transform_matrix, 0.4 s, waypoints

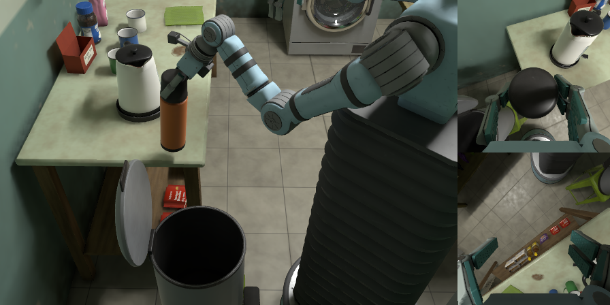R 553 -212 1126, 0 0 -100, 0 100 0, 120. L 573 270 1089, 55 19 -81, 34 -94 1, 73. Camera -180 892 1779, 47 -53 -70, -74 -67 0
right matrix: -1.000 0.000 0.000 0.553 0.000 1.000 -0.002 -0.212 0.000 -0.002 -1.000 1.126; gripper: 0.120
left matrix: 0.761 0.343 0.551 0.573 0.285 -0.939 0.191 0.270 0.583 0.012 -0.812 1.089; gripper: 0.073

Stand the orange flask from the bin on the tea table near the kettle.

right matrix: -1.000 0.000 -0.001 0.553 0.000 1.000 0.000 -0.212 0.001 0.000 -1.000 1.126
left matrix: 0.782 0.335 0.526 0.621 0.289 -0.942 0.171 0.230 0.552 0.018 -0.833 1.063; gripper: 0.056
